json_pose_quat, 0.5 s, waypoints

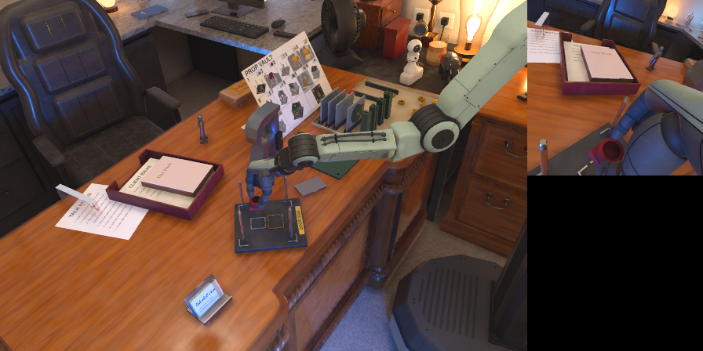R 716 320 122, 17 24 -96, 82 -58 0, 18, tips 20 31 149, 20 81 150, 8 54 76, -14 51 68. Base. Camera 272 1117 983, 35 -68 -65, -91 -40 -8
{"arm": {"position": [0.716, 0.320, 0.122], "rotation": [0.067, -0.878, -0.456, -0.131], "gripper": 0.018, "thumb": [0.020, 0.031, 0.149], "index": [0.020, 0.081, 0.150], "middle": [0.008, 0.054, 0.076], "ring": [-0.014, 0.051, 0.068]}, "base": [0.000, 0.000, 0.000]}

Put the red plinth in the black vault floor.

{"arm": {"position": [0.716, 0.321, 0.054], "rotation": [0.068, -0.877, -0.456, -0.136], "gripper": 0.003, "thumb": [0.021, 0.042, 0.147], "index": [0.022, 0.070, 0.147], "middle": [0.008, 0.055, 0.076], "ring": [-0.013, 0.052, 0.068]}}
